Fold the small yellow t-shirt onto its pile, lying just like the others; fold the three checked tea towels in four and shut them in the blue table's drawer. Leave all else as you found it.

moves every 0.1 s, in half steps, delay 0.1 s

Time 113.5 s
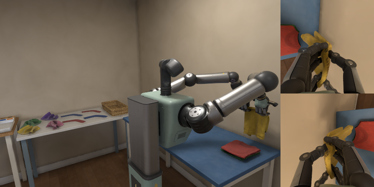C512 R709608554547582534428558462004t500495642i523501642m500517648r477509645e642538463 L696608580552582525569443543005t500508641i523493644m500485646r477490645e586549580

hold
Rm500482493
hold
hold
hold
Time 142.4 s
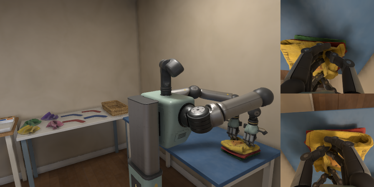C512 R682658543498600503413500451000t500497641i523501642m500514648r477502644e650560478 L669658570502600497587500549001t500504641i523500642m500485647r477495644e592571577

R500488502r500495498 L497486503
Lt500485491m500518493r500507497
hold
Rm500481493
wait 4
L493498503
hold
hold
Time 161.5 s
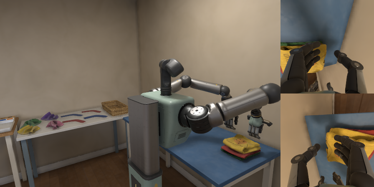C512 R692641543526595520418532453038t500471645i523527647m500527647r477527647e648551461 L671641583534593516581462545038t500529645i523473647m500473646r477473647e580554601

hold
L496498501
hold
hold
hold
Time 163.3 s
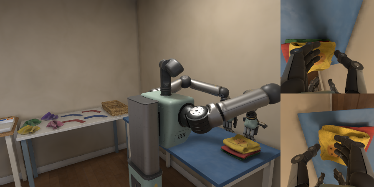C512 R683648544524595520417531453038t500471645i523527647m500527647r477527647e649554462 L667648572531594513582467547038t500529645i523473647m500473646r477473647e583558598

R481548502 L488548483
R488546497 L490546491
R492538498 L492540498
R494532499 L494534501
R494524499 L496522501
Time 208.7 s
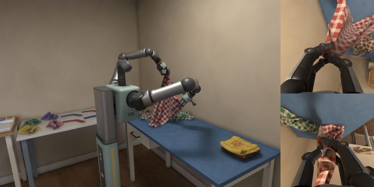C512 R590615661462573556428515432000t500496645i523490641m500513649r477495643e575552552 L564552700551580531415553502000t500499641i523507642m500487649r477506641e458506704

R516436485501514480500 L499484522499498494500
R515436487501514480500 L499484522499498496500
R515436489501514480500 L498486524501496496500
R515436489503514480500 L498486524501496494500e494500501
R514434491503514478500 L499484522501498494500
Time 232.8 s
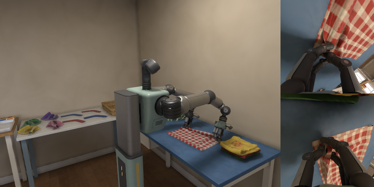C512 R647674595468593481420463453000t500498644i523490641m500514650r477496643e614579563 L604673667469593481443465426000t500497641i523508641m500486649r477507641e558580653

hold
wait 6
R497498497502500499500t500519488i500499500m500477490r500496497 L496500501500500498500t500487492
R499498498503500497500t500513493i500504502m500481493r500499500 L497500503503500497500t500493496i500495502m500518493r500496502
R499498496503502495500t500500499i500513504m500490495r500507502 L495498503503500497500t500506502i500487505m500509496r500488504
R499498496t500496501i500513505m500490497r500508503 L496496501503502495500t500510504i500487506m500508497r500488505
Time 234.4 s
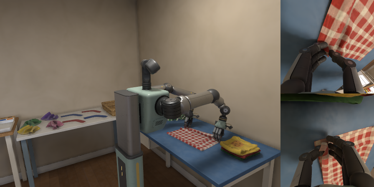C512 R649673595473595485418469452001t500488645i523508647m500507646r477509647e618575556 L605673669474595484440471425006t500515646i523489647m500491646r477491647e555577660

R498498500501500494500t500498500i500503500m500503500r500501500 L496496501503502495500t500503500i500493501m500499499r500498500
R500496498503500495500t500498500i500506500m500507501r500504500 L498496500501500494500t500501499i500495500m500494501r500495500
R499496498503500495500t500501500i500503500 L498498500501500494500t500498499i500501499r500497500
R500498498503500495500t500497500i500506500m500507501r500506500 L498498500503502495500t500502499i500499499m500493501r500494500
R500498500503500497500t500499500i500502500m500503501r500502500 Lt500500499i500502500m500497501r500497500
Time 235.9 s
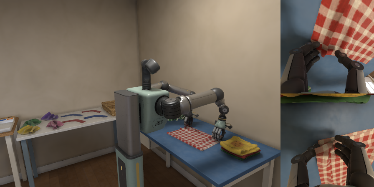C512 R650673596482598489416479450041t500470645i523529647m500529647r477528647e621572548 L606673670483598489436481426041t500531645i523472647m500472647r477471647e548573668

R502498500503500497500 L500498502500500498500
R507496504503500495500 L504496507503502495500
R517494508507500489500 L512494517507506489500
R526492512510500484500 L517492524508510483500
R526486510510500482500 L516486528509516479500
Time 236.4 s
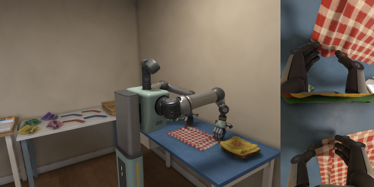C512 R655672598489599494415488449042t500469645i523529647m500529647r477529647e622571545 L609672674490599494432489428042t500531645i523472647m500471647r477471647e546572671

R521480509510500482500 L511480523508522481500e473490529
R515474506510500484500 L506474520508528483500
R510468500507500487500 L502470517507530487500
R505466497504500493500 L497468512504532493500
R501468496503500497500e497478493 L493466511501532496500
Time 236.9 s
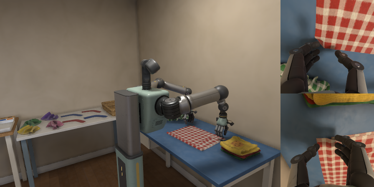C512 R659666600502600501414502449042t500469645i523529647m500529647r477529647e624566538 L611666679503600501415503448042t500531645i523472647m500471647r477471647e539566677

R496468493 L488468509500534498500
R490468489500500502500 L484468507500534500500
R486466489 L481468504500534502500
R483468486498500501500 L477468501500532502500
R481470483498500501500 L476468498500530502500
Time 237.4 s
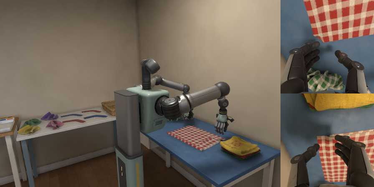C512 R657657597502600501414502449042t500469645i523529647m500529647r477529647e623559534 L607657681503600500403503477042t500531645i523472647m500471647r477471647e534559679

R479474483 L476472498499528504500
R485480486500500502500 L480480497500520502500
R488486491 L486488497500512500500
L492494498500506500500
hold
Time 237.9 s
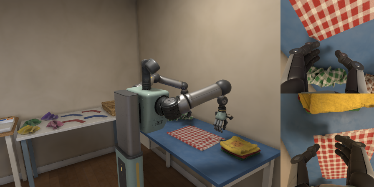C512 R654653595500600500414501449042t500469645i523529647m500529647r477529647e623556530 L603653681502600499400502493042t500531645i523472647m500471647r477471647e531555681

hold
hold
R498500500 L500500498500498500500
R501504504t500501500i500499500m500499500 L505502495500494500500t500499500
R504510509 L514508495500490500500
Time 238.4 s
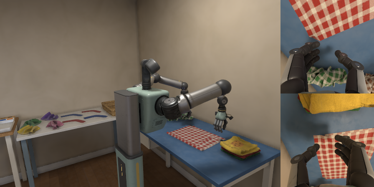C512 R654654596500600500414500449041t500469645i523528647m500528647r477529647e623557531 L604654680501600499401501490041t500531645i523472647m500471647r477471647e532556680

R507514516t500502500r500499500 L520514494502484500500t500498500i500501500m500501500r500501500
R510522521i500499500m500499500 L525522491501478502500t500496499i500503499m500502499r500502499
R511528523t500502500i500498500m500498500r500498500 L527528488500474502500t500498500i500502500m500502500r500502500e541528473
R511534525500500500500t500504499 L529534488500470500500t500497500i500502500e542530471
R509538523t500507498i500497499m500497499r500496499 L529538490502468500500t500495499i500503500m500503500r500503500e539540472
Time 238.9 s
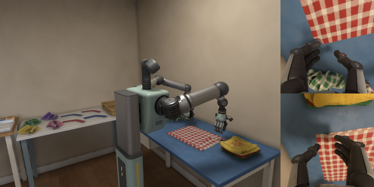C512 R657660601500600500414500449037t500472645i523527647m500527647r477527647e623562539 L611660679500600500405500470037t500528645i523474647m500473647r477473647e540561675

R506542518t500501500i500499500m500499500r500499500 L525542491502468500500t500499500i500501500m500502500r500502500e537546474
R505544515t500504500i500498500m500498500r500498500 L520544492500472500500i500501500
R502542511t500498500i500499500m500499500 L514542493500484500500
R501540506t500499500 L510540494
R499534504 L503534495
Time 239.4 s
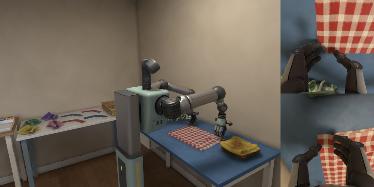C512 R659672605500600500414500449033t500474645i523525646m500525646r477525647e622570546 L617672677499600500412499452034t500526645i523475647m500475647r477475647e547572670

R498526500 L499526498500500498500
R497516497 L498516500
R497510497 L496510499
Rr500501500
Ri500501501m500501501
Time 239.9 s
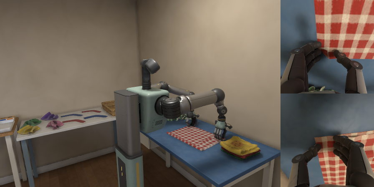C512 R659676605500600500414500449032t500474645i523524646m500524646r477524646e622573547 L617676677500600500412500452033t500526645i523475646m500475646r477475647e547575670

R498504500
Rr500502501 Li500499500
R498504500500500500500t500501501i500499501m500499501r500500501 Lt500499500i500501500m500501500r500502500
Rt500502500i500499500m500499500 Lt500497500
Rt500508498i500496499m500496499r500497499 Lt500492498i500504499m500504499r500504499
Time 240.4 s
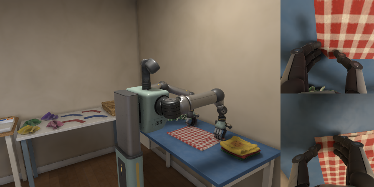C512 R659676605499600500414499449031t500475645i523524647m500524647r477524646e622573547 L617676677500600500412500452032t500525645i523476646m500476646r477476647e548575670

Rt500513496i500493498m500493498r500493498 Lt500487496i500507498m500507498r500506498
Rt500513495i500493498m500492498 Lt500485495i500509498m500508498r500508498
Rt500512496i500493499m500493499r500493499 Lt500486495i500508498m500508498r500508498
Rt500511496i500493499m500493499r500493499 Lt500487496i500508499m500509499r500508499
Ri500494499m500494499 Li500507499r500506499
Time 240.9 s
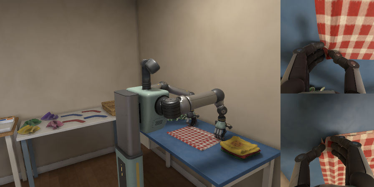C512 R659677606499600500414499449009t500489640i523515644m500516645r477516644e622574547 L617677677500600500412500452007t500510640i523485644m500485644r477486644e548575670

R499500498t500505499m500495499 Lt500496499i500504500
Rt500499502i500499501m500498501r500498501 Lt500501502i500502501m500502501r500501501
Rm500499501 Lt500504503i500500501m500500501r500499501
Ri500500501 Lt500505503i500499501
Rt500502500i500497500m500497500r500497500 Lt500502502i500500501m500501501r500501501
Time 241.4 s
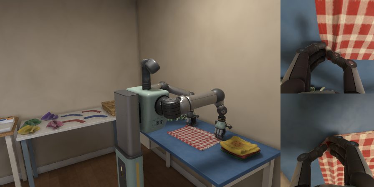C512 R659677605500600500414500449003t500491641i523512645m500512645r477513645e622573547 L617677677500600500412500452003t500509641i523489644m500488645r477488645e547575670

L498500500r500500501
Rt500508497i500495498m500494498r500494498 Lt500495499i500503500m500503500r500503500
Rt500509497i500494499m500493498r500494499 Lt500491496i500505499m500505498r500506498
Rt500511495i500494498m500492497r500493498 Lt500489495i500506498m500507498r500507498
Rt500512494i500494498m500490496r500494498 Lt500489495i500507498m500508498r500507498
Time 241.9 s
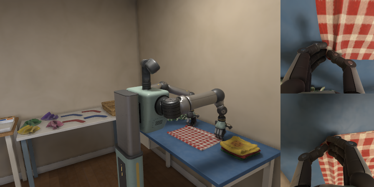C512 R659677606500600500414500449000t500495641i523506644m500512645r477507644e622573547 L617677677500600500412500452000t500506641i523493644m500489645r477493644e548575670

Rt500513494i500494498m500488496r500495498 Lt500488494i500506498m500509497r500506498
Rr500496499 Lt500486493i500506498m500511496r500505498
Lt500486492m500512496r500504498
Rt500513493i500495499m500486496r500498500 Lt500486492i500503499r500503499
Rr500498500 Lt500486492m500513496
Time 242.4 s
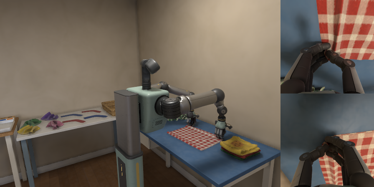C512 R659676606500600500414500449000t500496641i523503643m500512646r477501642e622573547 L617677677500600500412500452000t500504641i523500642m500489645r477499642e548575670

Rt500514492i500495498
Rm500485495 Li500501500r500502499
Lt500486492
R495502497r500499500 L497498497
R493496494i500496499 L495492497i500501500r500502499
R490486491 L489484493t500486492m500514495
R484472488t500513493m500484494 L484470490m500515495r500503500
R477458486i500498499r500498499 L478458487i500501500
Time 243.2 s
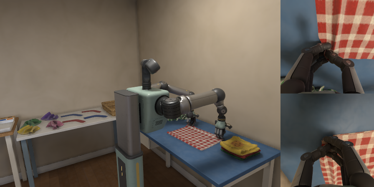C512 R658675605500600500414500449000t500502638i523499642m500511647r477499642e623571544 L616675676500600500412500452000t500502641i523502642m500488646r477500642e545572672

R473450483t500509496m500485494 L473450485
R473450483i500498500m500484494 L471450483t500487493i500501500m500516494
R477454484 L475454486r500502499
R482464490t500509495m500483493r500499500 L480464489i500501500m500517494
R488476491i500498500m500482493r500498500 L485476492t500487492i500501500r500503499
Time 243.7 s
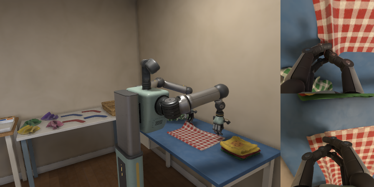C512 R651662601500600500414500449000t500503639i523496642m500512648r477497641e624562536 L609662672500600500412500452000t500501641i523503642m500487647r477501643e539564677

R493488494t500508496i500499500m500483493r500499501 L493488494t500486492
R497494497t500502499i500503501m500487495r500502502 Li500501500
R496498499t500497502i500506503m500490497r500506503 L499498498m500518493
Rt500491504i500508504m500494499r500508504 Li500501500r500503499
Rt500492503 Lm500519493
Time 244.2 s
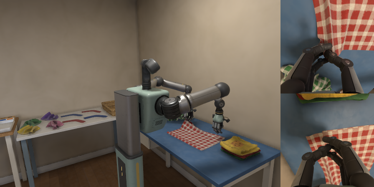C512 R651660600500600500414500449000t500501640i523499644m500511648r477500644e624561535 L609660672500600500412500452000t500501641i523504642m500487648r477502643e538563677

Rm500495498 Li500501500
R499498498 Lt500486491
R502498500t500496501i500502500m500498498r500502500 Lt500485491r500503498
R505498505500498500500t500495501i500504500m500500499r500503500
R510500511500494502500t500491502i500508501m500505500r500507501
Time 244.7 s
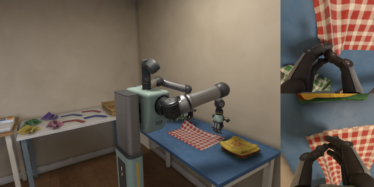C512 R651660600500600500414500449000t500493643i523504646m500509647r477505646e623562536 L609660672500600500412500452000t500500641i523505642m500487648r477503642e538563677

R515502514497492503500t500494502i500505501m500503500r500504501 Li500501500
R517504516497492503500t500493501i500506501m500505500r500506501 Lm500520492
R517504516498490501500t500497501i500503500m500502500r500503500
R515504514500490502500t500495500i500506500m500504500r500506500
R512506511500492502500t500498500i500502500m500501500r500502500 Lr500503499
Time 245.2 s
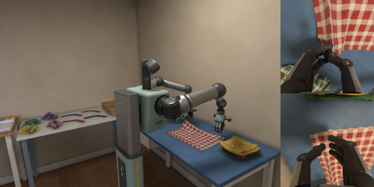C512 R656661605497600498418496442010t500485644i523512647m500513647r477512647e621564546 L609660672500600500412500452000t500500641i523506642m500487648r477503642e538563677

R508510510500494502500t500496500i500505500m500504499r500505500
R506512508t500494500i500507500m500506499r500507500
R506514508500498500500t500491501i500510500m500509500r500510500
R504518507t500489500i500511500m500511500r500511500
R503522505t500489500i500511500m500511500r500510500
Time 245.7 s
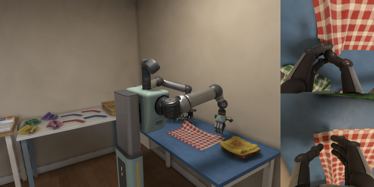C512 R658665608496600497421495439025t500478645i523521647m500521647r477521647e619568552 L609660672500600500412500452000t500500641i523506642m500487648r477503642e538563677

R501524502i500507500r500507500
R500524500
R498522500
R498516500
R497510497
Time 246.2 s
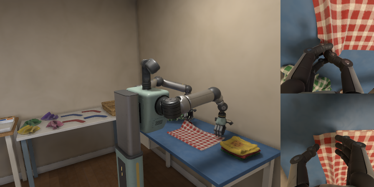C512 R659672609496600497421495439044t500469645i523530647m500530646r477530647e618573554 L609660672500600500412500452000t500500641i523506642m500487648r477503642e538563677

hold
R499500498
hold
hold
R499500498
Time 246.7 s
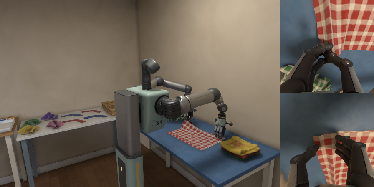C512 R659673609496600497421495439044t500469645i523530647m500530646r477530647e618573554 L609660672500600500412500452000t500500641i523506642m500487648r477503642e538563677

R499506498
R499514498
R500518498
R500514500
R498510500e494526515
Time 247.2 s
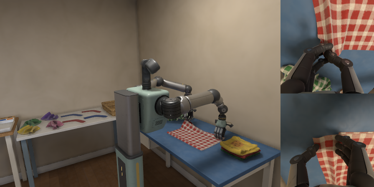C512 R660676609496600497421495439043t500469645i523530647m500530646r477530647e618576556 L609660672500600500412500452000t500500641i523506642m500487648r477503642e538563677

Re495524511
hold
Rt500498501
hold
Rt500500501i500498500m500498500r500498500
Rt500502500
Rt500508498i500495499m500496499r500495499
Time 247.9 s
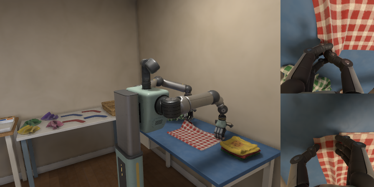C512 R660676609496600498421496439042t500470645i523529647m500529646r477529647e618578556 L609660672500600500412500452000t500500641i523506642m500487648r477503642e538563677

Rt500513497i500493499m500493499r500492499
Rt500515496i500492498m500492498r500491498
Rt500516495i500491498m500491498r500490498
Rt500510498i500493499m500493499
Rt500503500i500496500m500496500r500496500
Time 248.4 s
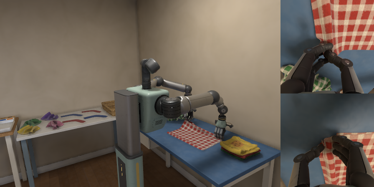C512 R660677609496600497421495439015t500487640i523519645m500520644r477520645e618578556 L609660672500600500412500452000t500500641i523506642m500487648r477503642e538563677

Rt500498502i500499501m500499501
Rt500495503i500501501r500500501
Rt500491504i500503502m500502502r500502502
Rm500501502
Rt500496502i500501501
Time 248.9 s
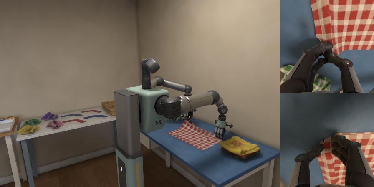C512 R660676609496600497421495439020t500482644i523519646m500520646r477519646e618578556 L609660672500600500412500452000t500500641i523506642m500487648r477503642e538563677

Rt500497501i500501500m500501500
Rt500504499i500497499m500498499r500498499
Rt500510497i500494499m500495499r500495499
Rt500516494i500491498m500492498r500492498
Rt500519492i500489497m500489497r500489497
Rt500516493i500490497m500490497r500490497
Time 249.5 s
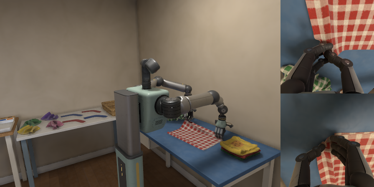C512 R660677609496600497421495439006t500491641i523513645m500515645r477515645e618578556 L609660672500600500412500452000t500500641i523506642m500487648r477503642e538563677

Rt500511495i500492498m500492498r500491498
Rt500510496m500491498r500493499
Ri500496499r500494499
Rt500511495i500496499m500489497r500494498
Ri500496499r500494498
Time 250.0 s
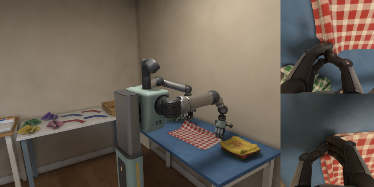C512 R660677609496600497421495439000t500496640i523505643m500513645r477507644e618578556 L609660672500600500412500452000t500500641i523506642m500487648r477503642e538563677

Rt500512494i500496499m500488496
hold
Ri500497499m500487496r500495498
Rt500512493
hold
Rt500513493i500498499
R497500495
R494496492
R489486487500504498500
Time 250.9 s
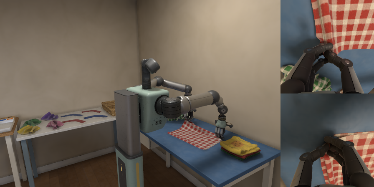C512 R660677609496600497421495439000t500497640i523501642m500514646r477505643e618578555 L609660672500600500412500452000t500500641i523506642m500487648r477503642e538563677

R482472481500506498500m500485495r500495498
R476460478501508496500i500498500
R471452475503508497500r500498500
R469450474503508497500t500511494m500483494
R473454477502508499500
